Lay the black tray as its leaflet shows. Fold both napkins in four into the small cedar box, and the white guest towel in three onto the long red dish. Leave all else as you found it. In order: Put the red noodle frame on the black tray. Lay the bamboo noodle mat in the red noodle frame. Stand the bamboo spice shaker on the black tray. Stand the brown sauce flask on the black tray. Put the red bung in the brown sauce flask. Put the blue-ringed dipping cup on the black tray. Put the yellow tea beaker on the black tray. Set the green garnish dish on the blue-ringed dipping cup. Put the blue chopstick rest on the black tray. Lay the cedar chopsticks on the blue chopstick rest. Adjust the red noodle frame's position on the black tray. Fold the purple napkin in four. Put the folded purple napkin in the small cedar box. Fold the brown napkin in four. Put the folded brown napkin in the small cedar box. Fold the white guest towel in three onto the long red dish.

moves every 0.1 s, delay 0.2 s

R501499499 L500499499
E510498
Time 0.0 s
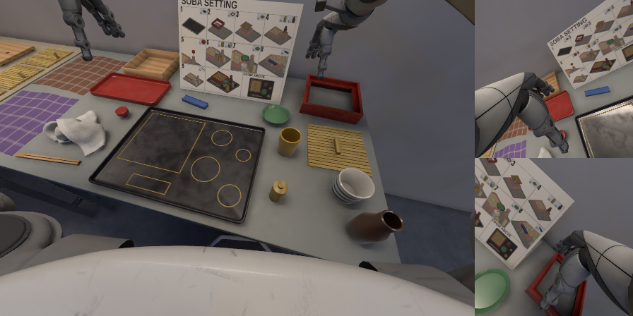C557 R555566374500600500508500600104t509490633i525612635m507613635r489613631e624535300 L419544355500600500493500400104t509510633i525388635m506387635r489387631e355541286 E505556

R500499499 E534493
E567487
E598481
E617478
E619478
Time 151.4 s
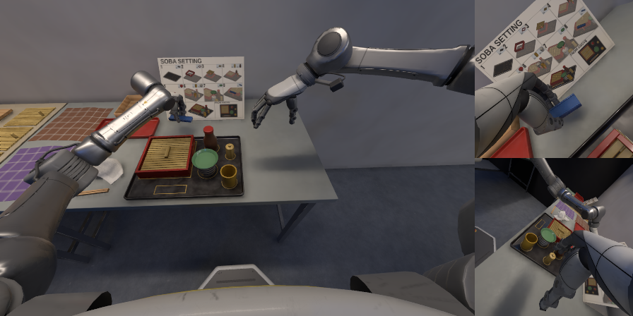C551 R530588356500600500400500495104t509490633i525613635m506613635r489613632e621532307 L431619406500600502484502401024t515473634i525434635m506433635r489433631e387589302 E497550

R534492515 L517484479500495500500t500487497
R531493513 L515485481500495500500t499486497
R524493510 L512488484500496500500t499486497
R517495507 L508492488499497500500t499486497
R509497504 L504495493t499486497
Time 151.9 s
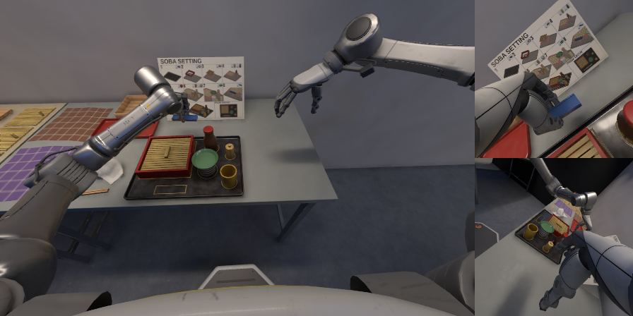C551 R549584365499600500400499495104t509490633i525613635m506613635r489613632e626532302 L440610395500600504495504400024t515473634i525434635m506433635r489433631e387591301 E497550

Lt499486497
L500499499t499486497
Lt499486497
Lt499486497
Lt499486497
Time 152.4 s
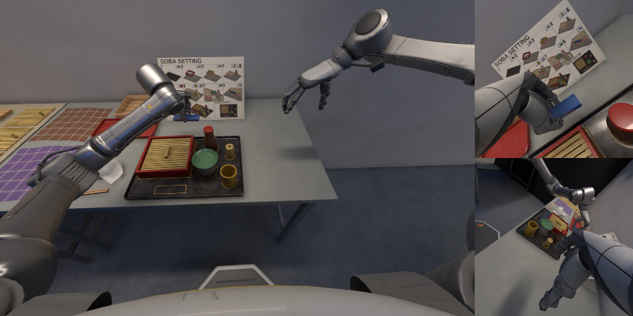C551 R554582368500600500400500495104t509490633i525613635m506613635r489613632e626532301 L442608392500600503498503400024t515473634i525434635m506433635r489433631e387591302 E497550

Lt499486497
Lt499486497
Lt499486497
Lt499486497
Lt499486497
R499499498 Lt499486497
Lt499486497 B499502500
Lt499486497 B495508500
Lt499486497 B488518500
Lt499486497 B481529501
Lt499486497 B475539501
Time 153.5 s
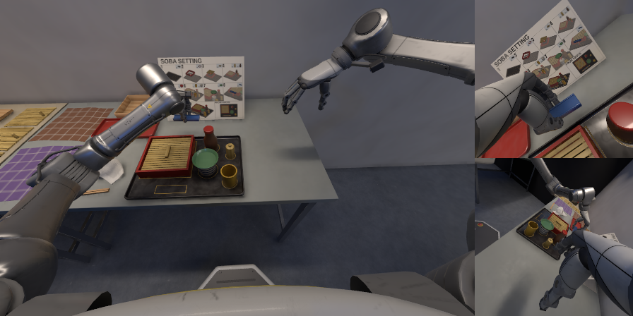C551 R554583367500600500400500495104t509490633i525613635m506613635r489613632e625532300 L442608392500600503498503400024t515473634i525434635m506433635r489433631e386591301 E497550

Lt499486497 B471546501
Lt499486497 B468550501
Lt499486497 B467552501
R501500500 Lt499486497 B466552501
Lt498486497 B468549501
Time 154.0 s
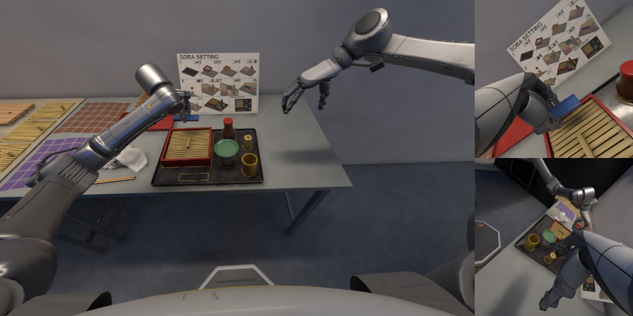C551 R554582367500600501400500495104t509490633i525613635m506613635r489613632e626532301 L442608392500600503498503400024t515473634i525434635m506433635r489433631e387591302 E497550

Lt498486497 B471545501
Lt498486497 B476538501
Lt498486497 B481529501
Lt498486496 B488518500
Lt498486496 B495507500
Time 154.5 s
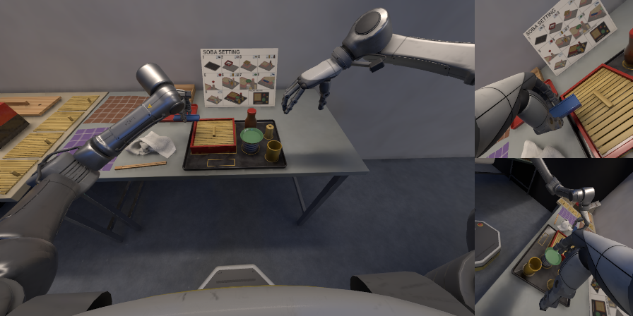C551 R554582368500600501400501495104t509490633i525613635m506613635r489613632e627532302 L443608393501600503498503400024t515473634i525434635m506433635r489433631e388591303 E497550

Lt498486497
Lt498486497
Lt498486497
Lt498486497
Lt498486497
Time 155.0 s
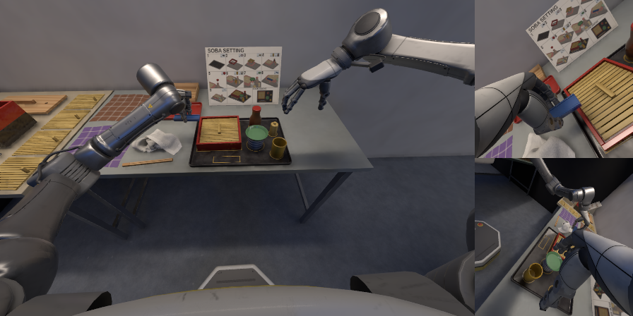C551 R554583368500600500400500495104t509490633i525613635m506613635r489613632e625532301 L442608392500600503498503400024t515473634i525434635m506433635r489433631e387591302 E497550

Lt498486497
Lt498486497
Lt498486496
Lt498486496
L500499498t498486497
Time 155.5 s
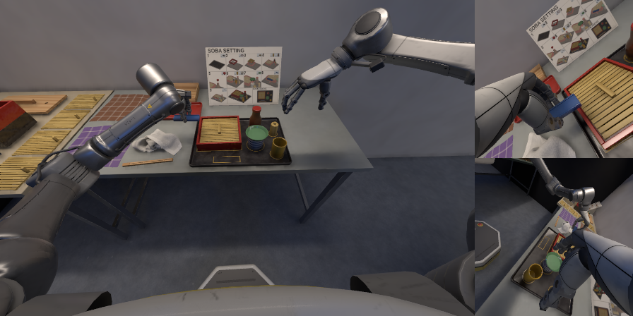C551 R554582367500600500400500495104t509490633i525613635m506613635r489613632e626532301 L443608392500600503498503400024t515473634i525434635m506433635r489433631e387591302 E497550

L503499495t498486497
L508500492t498486497
L513502489500499500500t498486497
L517503486t498486497
L520503484501499500500t498486497
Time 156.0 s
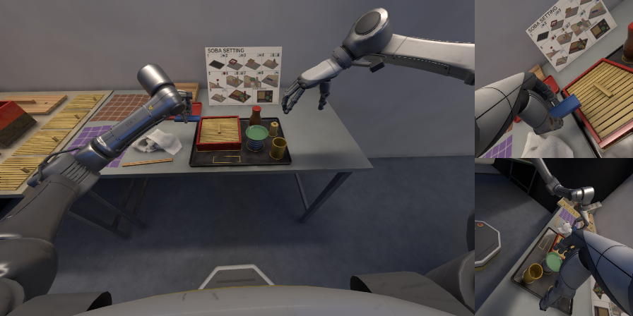C551 R554582367500600500400500495104t509490633i525613635m506613635r489613632e626532301 L444608391500600503498503400024t515473634i525434635m506433635r489433631e388592302 E497550

L522503482501499500500t498486497
L522503481t498486496
L522503481500499500500t498486496
L523503481t497486497
L523504481500499500500t497486497
